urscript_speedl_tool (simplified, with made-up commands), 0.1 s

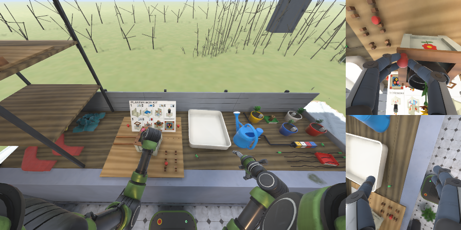R 389 673 259, 18 91 37, 29 31 -90, 124, tips 0 -71 145, 12 70 147, -12 70 147. L -147 750 430, 14 97 21, -95 7 30, 14, tips 0 16 144, 12 -14 146, -12 -15 146. Base. Head 0 46. Camera 928, 0 72 70, 100 0 0

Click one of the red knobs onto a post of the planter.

right: speedl(in_tool([-0.001, 0.003, -0.003, 0.00, 0.00, 0.00]), a=5)
right: rq_move(5)
right: set_thumb([0.000, 0.000, 0.000])
right: set_index([0.000, 0.000, 0.000])
right: set_middle([0.000, 0.000, 0.000])
left: speedl(in_tool([0.008, 0.004, 0.047, 0.00, 0.00, 0.00]), a=5)
left: rq_move(255)
left: set_thumb([0.000, 0.000, 0.000])
left: set_index([0.000, 0.000, 0.000])
left: set_middle([0.000, 0.000, 0.000])
set_base([0.000, 0.000, 0.00])
set_head([0.00, 0.00])
